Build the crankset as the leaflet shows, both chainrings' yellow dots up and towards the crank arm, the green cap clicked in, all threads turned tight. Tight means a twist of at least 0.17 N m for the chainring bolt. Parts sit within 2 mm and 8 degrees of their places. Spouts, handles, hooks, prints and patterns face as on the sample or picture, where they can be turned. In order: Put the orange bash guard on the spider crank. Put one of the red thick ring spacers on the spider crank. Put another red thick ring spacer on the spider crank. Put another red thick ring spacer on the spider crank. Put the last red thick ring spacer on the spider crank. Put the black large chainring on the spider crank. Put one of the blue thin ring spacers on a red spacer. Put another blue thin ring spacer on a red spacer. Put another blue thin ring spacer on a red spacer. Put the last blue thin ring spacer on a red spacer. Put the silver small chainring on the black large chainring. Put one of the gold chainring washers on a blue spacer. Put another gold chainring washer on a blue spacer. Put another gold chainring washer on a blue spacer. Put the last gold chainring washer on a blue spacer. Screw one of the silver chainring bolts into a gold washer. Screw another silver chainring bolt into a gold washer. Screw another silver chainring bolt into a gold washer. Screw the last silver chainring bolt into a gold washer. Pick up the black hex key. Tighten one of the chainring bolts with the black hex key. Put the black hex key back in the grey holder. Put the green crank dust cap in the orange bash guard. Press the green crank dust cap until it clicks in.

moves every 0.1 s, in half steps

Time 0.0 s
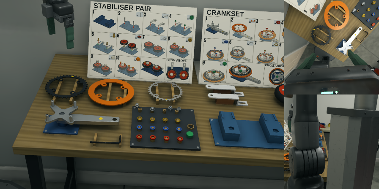C535 R443620498500600500562500421110e360523485

R498500499500500500460
R503504503500504500460
R511510510500508500460
R525520519500514500460
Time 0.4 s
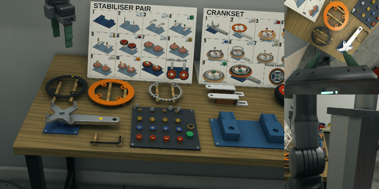C535 R445622500500600500558500419070e362523486

R539530530500524500463
R547538535500532500500
R551542538500534500500
R553544539501534498500
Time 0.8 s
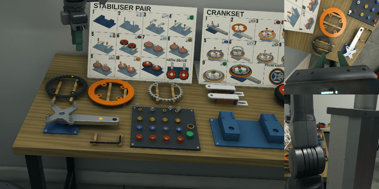C535 R454629506499600500540500409040e375526492

R552544540501534498500
R551542538500534500500
R551542538500534500500
R551542538501534498500
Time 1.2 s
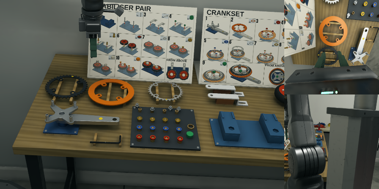C535 R468641516499600499512500401040e389532499

R551542538501534498500
R553544539501534498500
R553548539501534498500
R547552535500532500500
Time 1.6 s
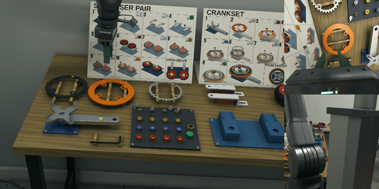C535 R480651525500600499485499401040e402541506

R540554532500528500500
R534554526501524498500
R525552519501518498500
R516550514503512499500
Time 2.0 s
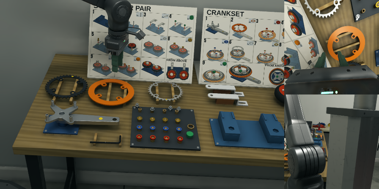C535 R487664530499600499469499405040e413550512

R509552509503508499500
R505546504
R502532501
R498518499500500500500
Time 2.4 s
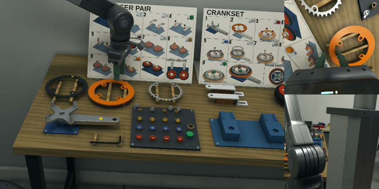C535 R488672531500600500467500406040e418555515

hold
R498500499
R498500499
hold
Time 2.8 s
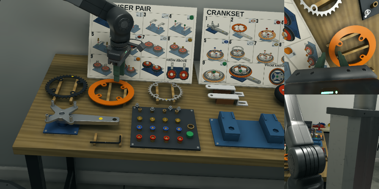C535 R488673531500600500466500406040e418556515

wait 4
R496496501
hold
hold
hold
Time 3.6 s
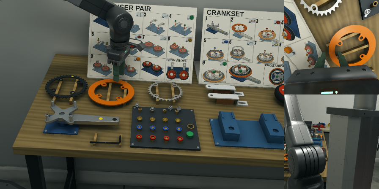C535 R488673531500600500467500406040e418555515

R492502499498492499500
R487506502498486499500
R489514503500488500500
R494522500
